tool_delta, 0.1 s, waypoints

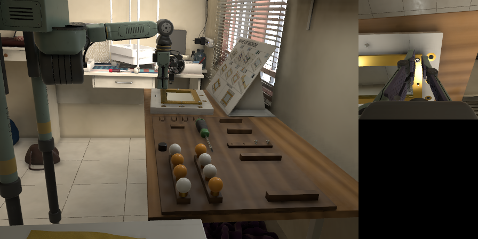R -60 309 1341, 0 100 0, -5 0 100, 12. Base. Camera 366, 2 33 94, 100 -5 0

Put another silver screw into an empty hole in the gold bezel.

R499500502500499466499 B499500500
